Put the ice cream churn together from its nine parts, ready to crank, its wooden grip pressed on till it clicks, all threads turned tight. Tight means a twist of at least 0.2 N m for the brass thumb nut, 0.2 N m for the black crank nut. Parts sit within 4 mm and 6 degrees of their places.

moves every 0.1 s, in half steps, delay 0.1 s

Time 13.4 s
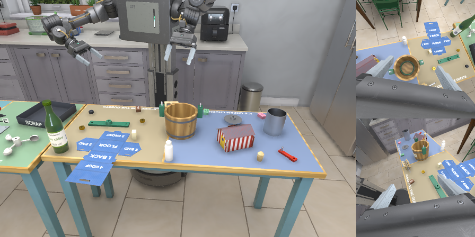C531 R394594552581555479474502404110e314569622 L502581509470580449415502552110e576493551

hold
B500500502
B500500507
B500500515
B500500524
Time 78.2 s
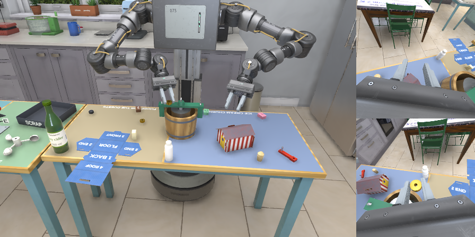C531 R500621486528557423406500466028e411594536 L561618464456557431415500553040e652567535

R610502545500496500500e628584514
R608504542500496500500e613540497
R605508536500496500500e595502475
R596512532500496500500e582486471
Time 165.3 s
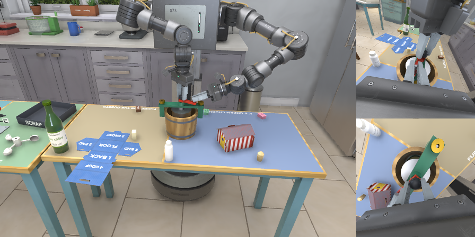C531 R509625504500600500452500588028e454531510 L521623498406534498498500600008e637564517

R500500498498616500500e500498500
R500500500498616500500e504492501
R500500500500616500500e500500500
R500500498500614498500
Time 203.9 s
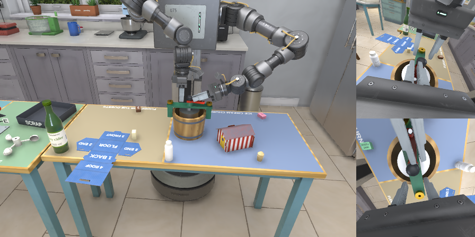C531 R508626504499600500516500401041e461517513 L522623499406534498498500600008e637564518

R498500500500380500500e498506498
R498500500500388500500
R498500500500400500484
R500500500500422500500
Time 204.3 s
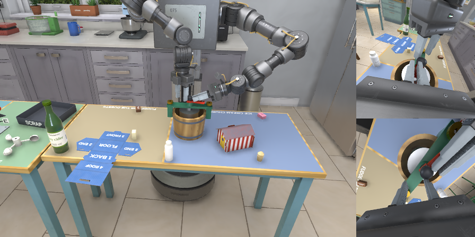C531 R508626503499600499581500442042e461516513 L522623499406534499499500600009e637564518

R501500508502444500500
R501498504500486500500
R500500502500524500500
R500500500500558500500
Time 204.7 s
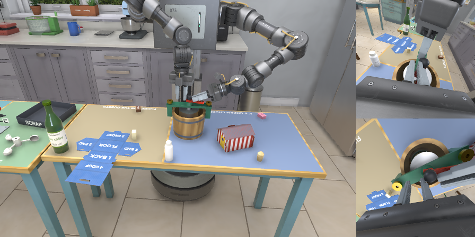C531 R508626504500600499593500462025e462515514 L521623498406534498498500600008e637564517

R500500498500580500500
R500500500500596500500
R498500500500606500500
R500500502500610500500
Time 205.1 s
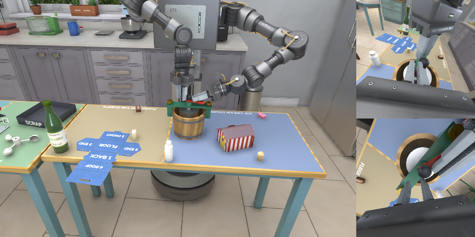C531 R508626504499600500561500421025e459520512 L521623498406534498498500600008e637564517

R500500500500612500500
R500500502500612500500
R498500500500612500500
R498500500500612500500
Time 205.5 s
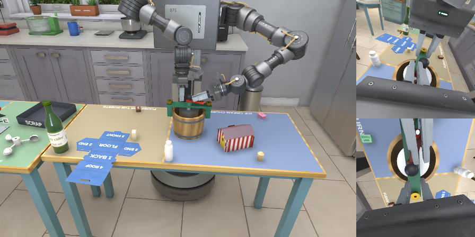C531 R508626504499600501488500401025e456526511 L521623498406534498498500600008e637564517

R500500500500612500500e487522496
R500500502500610500500
R500500502500612500500
R500502500500612500500
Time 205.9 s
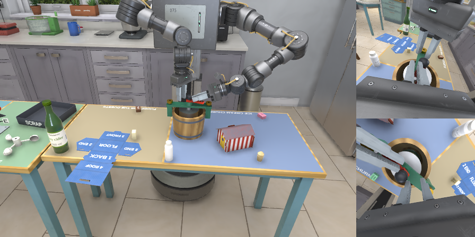C531 R508626504500600501422501437025e453531510 L521623499406534498498500600008e637564517

R500500500500612500500e500504500
R500500500498612500500
R500500500498612500500e500500500
R500500500500612500500e498494500
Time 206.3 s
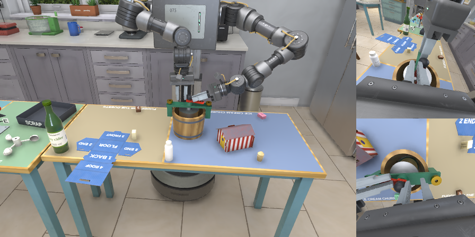C531 R508626504500600500401500510025e452532510 L521623498406534498498500600008e637564517

R500500500500612500500
R502500500500612500500e500496500
R500500500500612500500e500496500
R500498500500610500500
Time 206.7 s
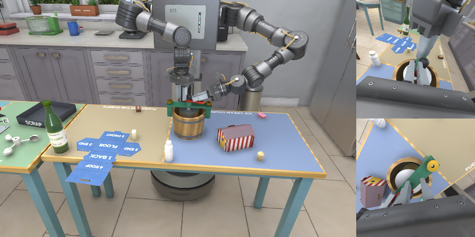C531 R508626504501600500436501577025e453531510 L521623498406534498498500600008e637564517

R500500500500612498500e500502500
R500500500500612498500e500502500
R498500500500612500500e500498500
R498500502502612500500e500498500
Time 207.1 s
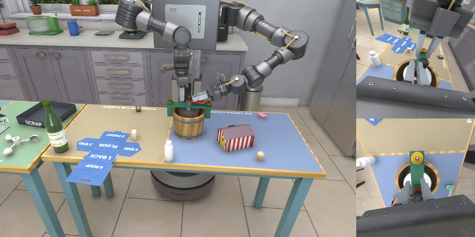C531 R508626504501600499517501598025e452532510 L521623499406534498498500600008e637564517

R500500500500612500500
R500500500500604500500e502508500
R500502500500592500500e506494501
R498500500500574500500
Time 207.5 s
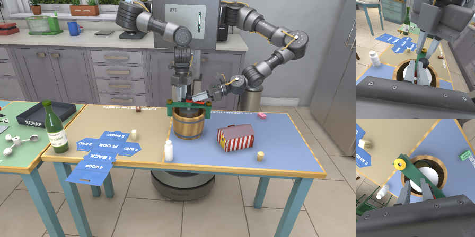C531 R508626504500600499578501563025e453532510 L521623499406534498498500600008e637564517

R500498500500554500500
R500498500500530500500
hold
R500500500500502498500
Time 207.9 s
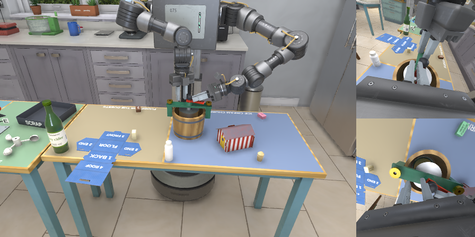C531 R508626504499600499591501541025e453533510 L521623498406534498498500600008e637564517

hold
hold
R500492500 L500500502
R500484500500498500500 L504500501
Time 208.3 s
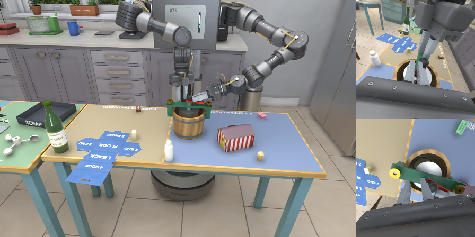C531 R508626504500600499591500541025e452533510 L521623498406534498498500600008e637564517

R500470500500490500500e503470504 L510500500
R498464500500480500520 L516500501
R500468500500456500500 L520498501
R502476502500432502500 L522498501
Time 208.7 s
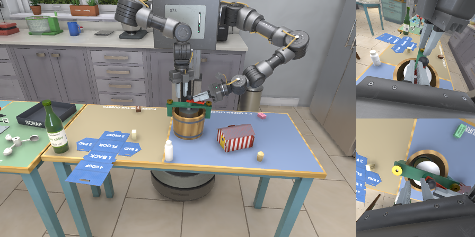C531 R508620503500600499587500550025e452527511 L524623499406534498498500600008e639563519

R506486501500408502500 L524500500
R508494501500394502500e517472505 L524500500
R508498499500388502500e519468507 L522500499
R508498499500384500500 L520500499
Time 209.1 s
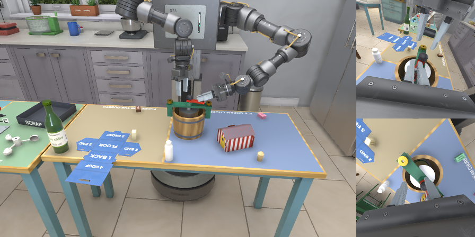C531 R509618504500600499539501592045e455521512 L528623499406534498498500600008e642562521

R506498501500384500500 L514500500
R506498501500384502500 L508500501
R506498501500382502500e522472509
R508498501500384500500
